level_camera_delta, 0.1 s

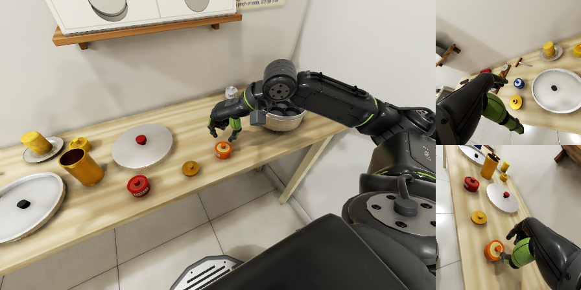R 16 375 361, -4 100 2, -94 -4 34, 19, tips 15 23 124, 15 71 125, 6 44 75, -10 40 66, -21 39 59. L -540 255 63, -2 100 2, 80 3 -60, 96, tips 15 12 123, 21 -106 124, 4 -106 125, -13 -107 122, -28 -104 102. Base. Camera 451, 0 75 66, 100 0 0

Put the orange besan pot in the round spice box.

R501513496500500500501t500500500i500500500m500500500r500500500l500500500 L500500500500500500500 B500500500
